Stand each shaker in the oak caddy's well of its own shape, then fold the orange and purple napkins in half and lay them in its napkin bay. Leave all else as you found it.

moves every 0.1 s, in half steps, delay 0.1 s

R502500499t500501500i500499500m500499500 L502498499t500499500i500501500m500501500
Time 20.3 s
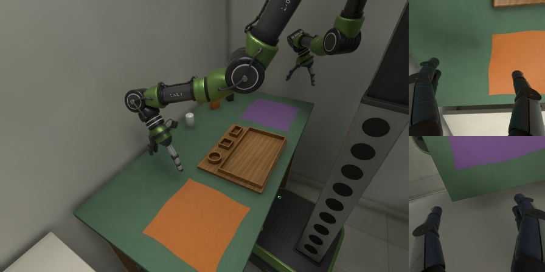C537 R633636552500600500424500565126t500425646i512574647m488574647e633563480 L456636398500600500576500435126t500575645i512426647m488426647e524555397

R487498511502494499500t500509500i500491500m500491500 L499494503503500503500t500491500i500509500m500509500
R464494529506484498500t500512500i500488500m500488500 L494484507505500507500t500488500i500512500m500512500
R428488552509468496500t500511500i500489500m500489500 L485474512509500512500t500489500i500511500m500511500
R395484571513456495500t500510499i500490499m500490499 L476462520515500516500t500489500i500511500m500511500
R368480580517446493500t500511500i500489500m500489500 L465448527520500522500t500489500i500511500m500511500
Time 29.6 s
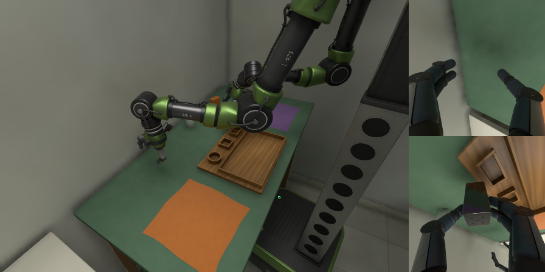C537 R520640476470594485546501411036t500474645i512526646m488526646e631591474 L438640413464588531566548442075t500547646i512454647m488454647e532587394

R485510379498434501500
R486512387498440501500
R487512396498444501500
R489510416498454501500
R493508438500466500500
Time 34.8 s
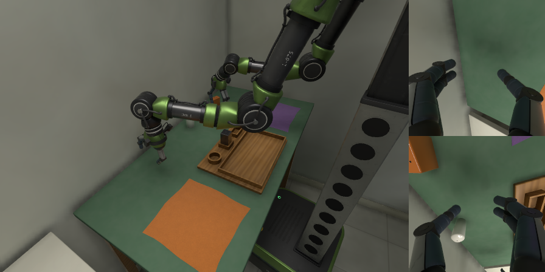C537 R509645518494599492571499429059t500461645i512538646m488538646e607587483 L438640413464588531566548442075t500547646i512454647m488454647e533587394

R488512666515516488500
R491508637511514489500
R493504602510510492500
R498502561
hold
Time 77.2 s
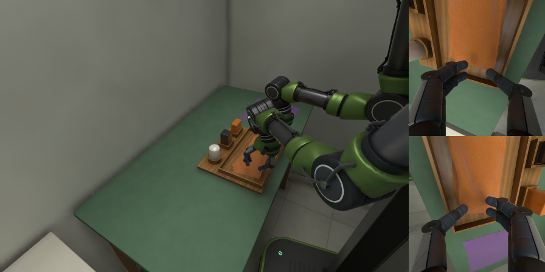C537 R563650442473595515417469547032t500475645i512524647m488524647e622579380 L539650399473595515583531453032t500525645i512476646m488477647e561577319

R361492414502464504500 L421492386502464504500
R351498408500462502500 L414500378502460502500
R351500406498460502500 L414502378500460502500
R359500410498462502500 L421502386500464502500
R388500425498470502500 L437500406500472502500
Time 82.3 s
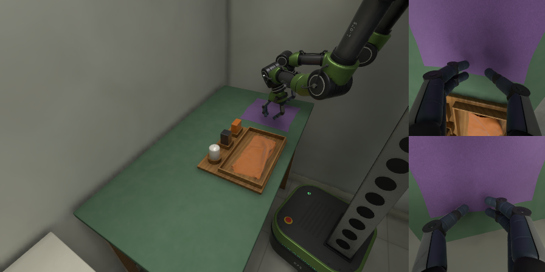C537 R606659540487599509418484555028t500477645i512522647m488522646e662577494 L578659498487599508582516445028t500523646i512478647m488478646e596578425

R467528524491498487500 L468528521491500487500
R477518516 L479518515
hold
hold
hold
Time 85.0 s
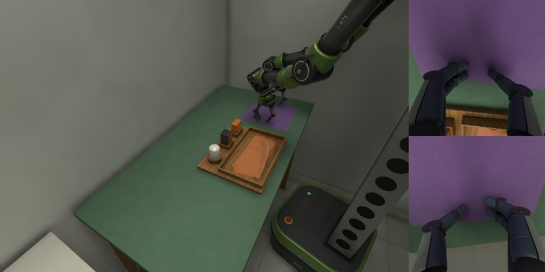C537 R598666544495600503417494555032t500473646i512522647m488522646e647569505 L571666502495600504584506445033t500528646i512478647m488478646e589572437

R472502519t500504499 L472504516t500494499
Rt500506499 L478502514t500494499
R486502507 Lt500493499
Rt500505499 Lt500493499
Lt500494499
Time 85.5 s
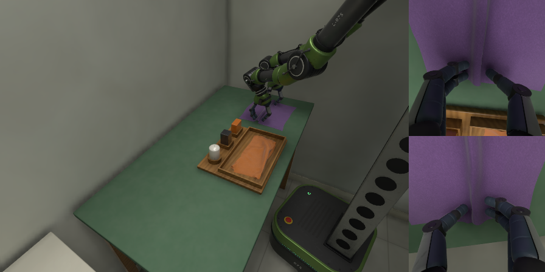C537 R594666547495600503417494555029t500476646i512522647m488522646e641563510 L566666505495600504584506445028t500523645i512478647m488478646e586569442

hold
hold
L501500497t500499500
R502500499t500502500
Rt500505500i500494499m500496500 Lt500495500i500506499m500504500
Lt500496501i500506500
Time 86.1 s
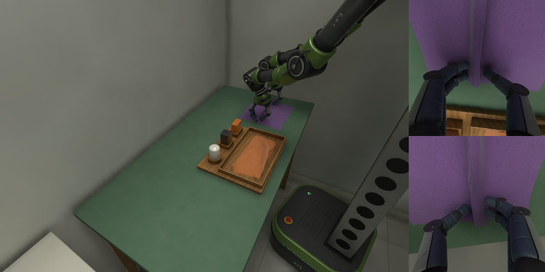C537 R594666547495600503417494555027t500478645i512522647m488522646e641563510 L566666505494600504583507445025t500520645i512478647m488478646e586570442

R504500498i500494499m500496500 L503498496499500498500m500504501
R504500498500500500500t500505500i500495500m500496500 Lt500496500i500505500m500504500
R504500495i500496500m500496500 L503500496t500495500i500506500m500505500
Rt500504500i500496500m500496500 Lt500494500m500506500
Rt500505500i500495500m500496500 L504500498t500495500i500505500m500505500
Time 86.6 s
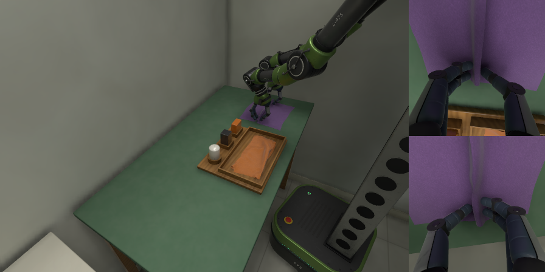C537 R594666547495600503417494555014t500484645i512514646m488516646e641564510 L566666505495600503584506445012t500514646i512487647m488484647e586570442

Rt500505500m500496500 Lt500494500i500506500m500505500
Rt500505500i500496500m500496500 Lt500494500i500506500m500506500
Rt500505500i500495500m500495500 Lt500494500i500506500
Rt500505500i500495500m500495500 Lt500499500i500506500m500506500
Rt500506500i500495500m500495500 L499502498500500500500t500500499i500507499m500506499
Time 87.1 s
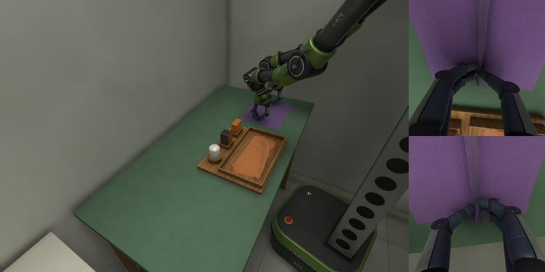C537 R595666546495600503417494555003t500489646i512508647m488511647e641564509 L567666504495600503584506445000t500508646i512493648m488491647e586570442

Rt500506500i500495500m500495500 Lm500507499
R500502500t500506499i500495500m500495500 Lm500507499
R500502500t500507499i500495500m500495500 Lt500497499i500504498m500502499
R500498500501500502500t500505499i500495499m500494500 L503498496501500502500t500493498i500506497m500503498
R500494500502500504500t500506498i500495498m500497499 L503492496502500504500t500492497i500508497m500505497
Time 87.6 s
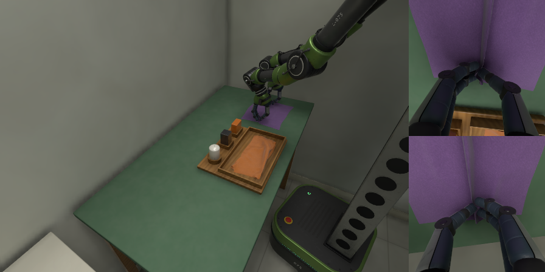C537 R595666546495600503417494555000t500491647i512505648m488505648e641564509 L567666505495600503584506445000t500510646i512496648m488495647e586569442

R502486499505500509500t500511495i500492496m500494497 L504482498504500507500
R503474496508500512500t500512495i500491496m500494497 L502472499507500510500
R504462494510500515500 L504462498509500513500m500505498
R505454493511500517500 L505454497511500517500
R504448494513500520500 L507448496513500520500
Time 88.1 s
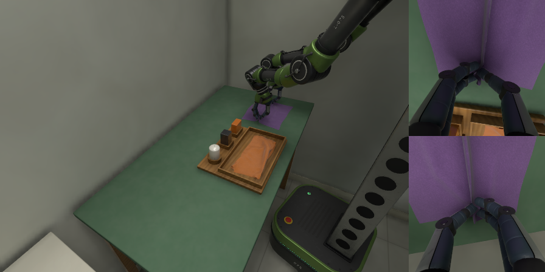C537 R594663547490599506417489555000t500492647i512504648m488504647e648569505 L567663505491599506583511446000t500509646i512496648m488495647e589572437

R504446494513500520500 L505446497515500521500
R502452495512500519500 L504454498512500519500
R502464495509500513500 L504464498509500513500
R503478496506500508500
L502488499
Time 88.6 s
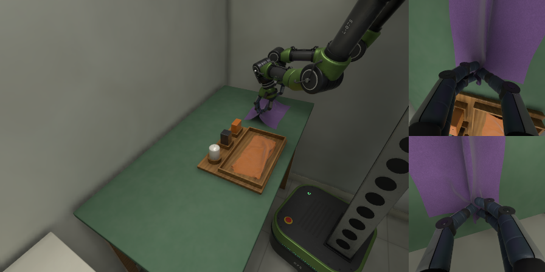C537 R594653546478597514420474554000t500492647i512504648m488504647e660576496 L567653505478597514581526447000t500509646i512496648m488495647e595577426

hold
hold
hold
hold
R501488497505500504500 L502488499505500504500
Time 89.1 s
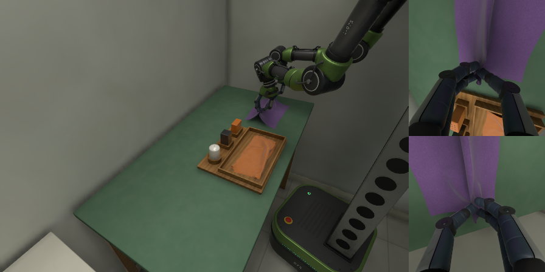C537 R594653546477596515420472553000t500492647i512504648m488504647e660576495 L567652505477596515580527447000t500509646i512496648m488495647e595577426

R501472497507500510500 L504474498508500512500
R503448496514500518500 L504448498514500520500
R502424495517500525500 L504426495518500527500
R501404488520500530500 L501406488520500530500
R494394479523500531500 L494394476521500532500
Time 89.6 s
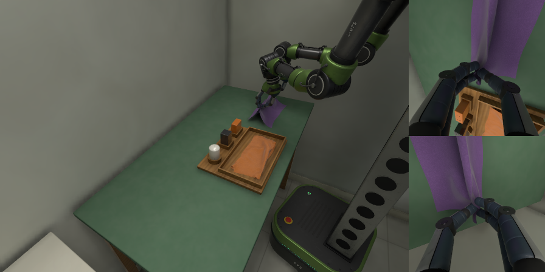C537 R594643546466591522424460551000t500492647i512505648m488504647e668579489 L567643505466591523576541450000t500509646i512496648m488495647e599579418

R480392456521500532500 L480392456520500530500
R463398436519500528500 L465398435519500528500
R446414411514500522500 L447414408515498521500
R433432390510498515500 L432434389511498517500
R422456374507498510500 L424456373
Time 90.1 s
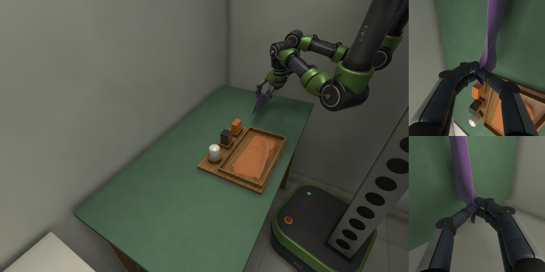C537 R587624534452581533432442545000t500492647i512505648m488504647e676581481 L560625493452581533568558456000t500509646i512496648m488495647e604581402

R418474365 L418472365
R413486360 L415486359
R411494357498498501500 L414494358499498503500
R411496357 L413498356
R411498357 L416498357498498501500
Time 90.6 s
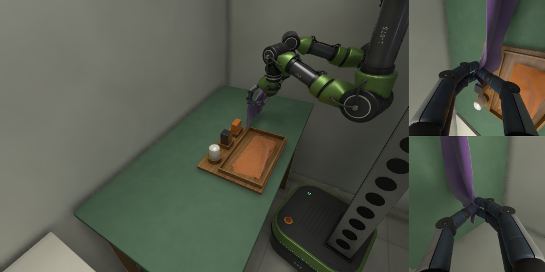C537 R570621508450580534433440543000t500492647i512505648m488504647e670580480 L543621467450580534567560457000t500509646i512496648m488495647e613580389

R413498360 L416500357
R414498362497498499500 L418500360497498499500
R417500363 L418504362
R418504366496496497500 L418506366497498499500
R425514374495498496500 L425514374496498497500
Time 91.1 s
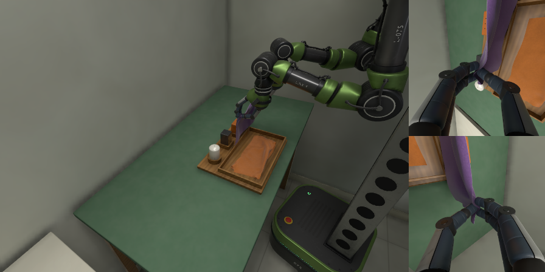C537 R553622481450580533432440543000t500492647i512505648m488504647e655576475 L527622440450580533568560457000t500509646i512496648m488495647e620579393

R435524385495498494500 L435524385495498494500
R450536402493498490500 L449538400491498491500
R467548418492498488500 L466550416489498488500
R490556436489498488500 L489558434488498486500
R510560445488498486500 L509560446490498485500
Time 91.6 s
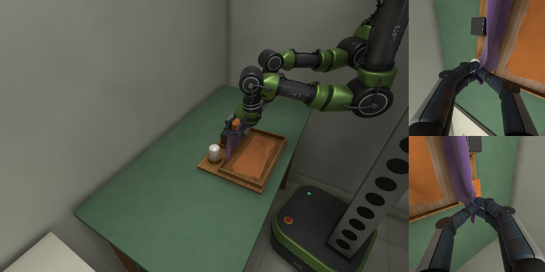C537 R543629463455585529428447545000t500492647i512505648m488504647e641570469 L518629421455585529572553455000t500509646i512496648m488495647e615581399

R529562456488500486500 L529562456490498485500
R543560460490500485500 L543560460490500485500
R553560464490500485500 L552560462488500486500
R558558464490500485500 L556558465488500486500
R559556466490500485500 L558558464490500485500
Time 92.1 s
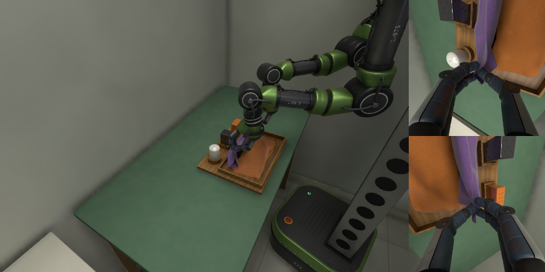C537 R551641455464590523423457548000t500492647i512505648m488504647e641570468 L525641413464590523577543452000t500509646i512496648m488495647e617580399

R559554466490500485500 L558554464490500485500
R559552466490500485500 L559552466490500485500
R557550466490500485500 L557548466490500485500
R553544468490500485500 L553544468490500485500
R548538471491500487500 L548538471491500487500
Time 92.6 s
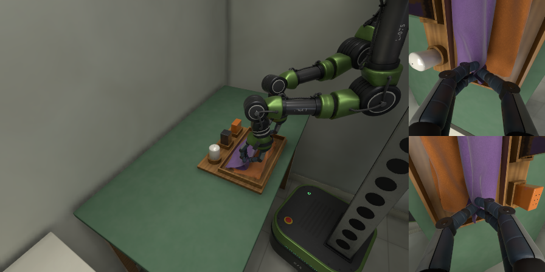C537 R560650449472594518420467550000t500492647i512505648m488504647e643571467 L534650407472594518580533450000t500509646i512496648m488495647e621580399

R541534475491500487500 L543534474491500487500
R537530479492500488500 L537528479492500488500
R529522483493500490500 L529522483493500490500
R522516486 L521516489
R514508493495500496500 L514510493497500495500
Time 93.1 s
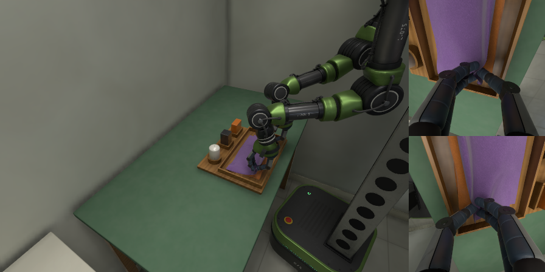C537 R568657444480597513418477552000t500492647i512505648m488504647e644571466 L542657402480597513582523448000t500509646i512496648m488495647e623579399

hold
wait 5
R504500500 L503498501
hold
hold
hold
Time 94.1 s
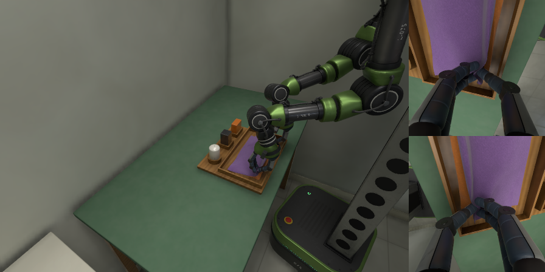C537 R569657443482598511417478552000t500492647i512505648m488504647e644571466 L543658402482598512583522448000t500509646i512496648m488495647e622579399

L503498501
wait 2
R503498501t500507496i500495497m500497498 Lt500496497i500504497m500502498
R501496502t500495498i500506499m500508499 L503496501t500506499i500492499m500492500
R499494503t500484499i500518499m500518500 L501494502t500515500i500482499m500482500
R497494504t500481499i500521499m500520500 L497492504t500518501i500478500m500479501
R496490505m500516500 L496490505
R494488505 L492488506m500492500
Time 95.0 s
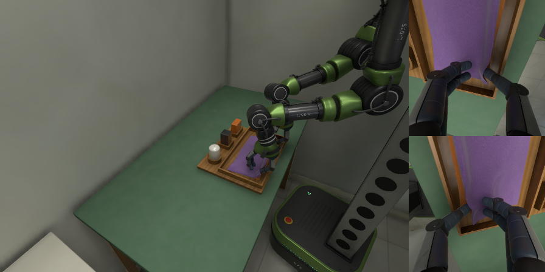C537 R568657444482598511417478552030t500476645i512522647m488522647e644571466 L542657403482598512583522448031t500525646i512477647m488477647e622579399

R494484505502500504500t500497500 L494484505502500504500
R496478505505500504500 L497478504503500505500
R498464505508500512500 L496464502506500512500
R496448509511500517500 L493446504511500517500
R488434520514500524500 L479432506514500524500
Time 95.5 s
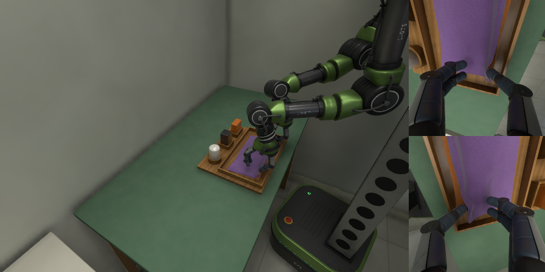C537 R567653445479597514418475551036t500473645i512526646m488526647e645572467 L541653403479597514582525448036t500527646i512474647m488474647e623579399

R476426532517498525500 L462422513515498526500
R471432540516498523500 L454428515513498525500
R470444538514500518500 L454442515510498520500
R478464527509500513500 L467462510506500512500
R488480515
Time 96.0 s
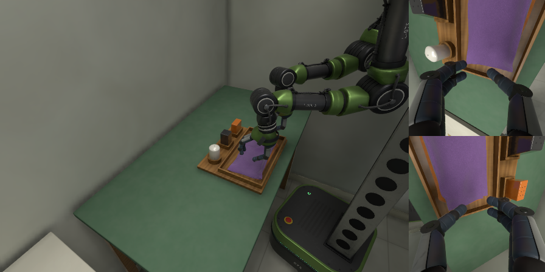C537 R562641451465591522423458548036t500473645i512526646m488526647e651575468 L533640406464591521577541452036t500527646i512474647m488474647e626579400

R496490506502500504500 L493490504
hold
L503496501501500502500
R503498501 L503498501
hold
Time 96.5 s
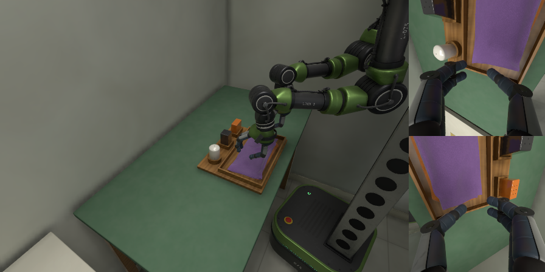C537 R560639452463590523424456547036t500473645i512526646m488526647e651575468 L532639406463590523576544452036t500527646i512474647m488474647e625579400

hold
hold
hold
hold
hold
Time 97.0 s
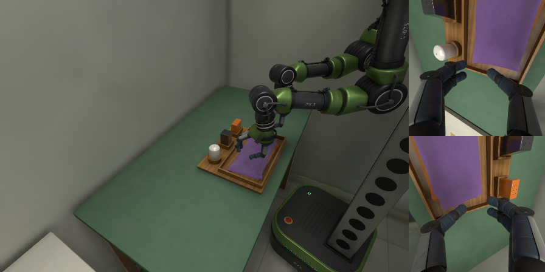C537 R560639452463590523424456547036t500473645i512526646m488526647e651575468 L531639406463590523576544452036t500527646i512474647m488474647e625579400

hold
hold
hold
hold
hold
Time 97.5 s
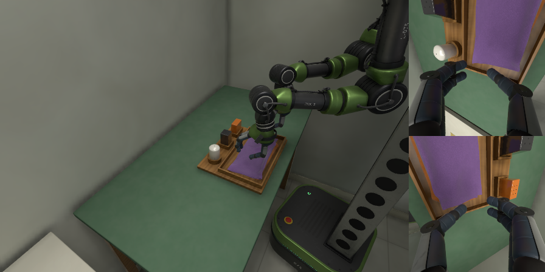C537 R560639452463590523424456547036t500473645i512526646m488526647e651575468 L531639406463590523576544452036t500527646i512474647m488474647e625579400

done
